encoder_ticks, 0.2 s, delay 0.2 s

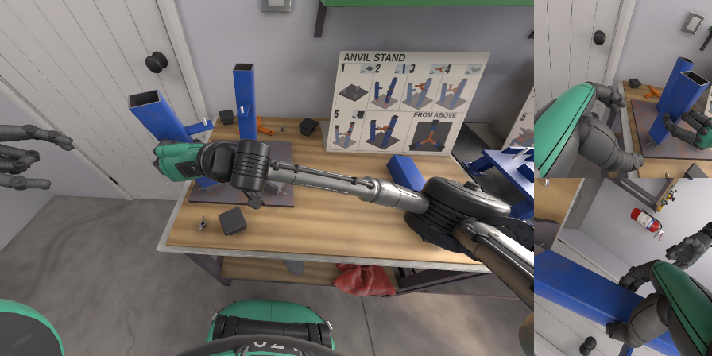R joints 70 17 -76 116 27 -41 -52, 441 216 185, 86 46 -22, -50 84 -19, 44, tips 16 15 125, 25 74 125, 8 74 125, -10 43 56, -22 42 51. L joints -9 31 67 128 99 -89 28, 340 386 241, 26 -77 -58, -96 -25 -11, 72, tips 15 -4 124, 23 -90 125, 7 -90 126, -10 -40 66, -22 -39 59. Torso joints 210. Base. Head 4 42. Camera 155 6 453, 63 5 -78, 7 -100 -1
2842,2239,1180,3363,2351,1580,1458,44,16,15,125,25,74,125,8,74,125,-10,43,56,-22,42,51,1941,2395,2807,3510,3175,1038,2366,72,15,-4,124,23,-90,125,7,-90,126,-10,-40,66,-22,-39,59,210,0,0,2048,2091,2521

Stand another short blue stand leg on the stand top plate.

2805,2257,1163,3356,2310,1614,1453,29,14,56,111,22,55,120,6,54,118,-10,43,56,-22,42,51,1941,2394,2808,3511,3175,1037,2366,72,15,-4,124,24,-90,125,7,-90,126,-10,-40,66,-21,-39,60,211,0,0,2048,2091,2521
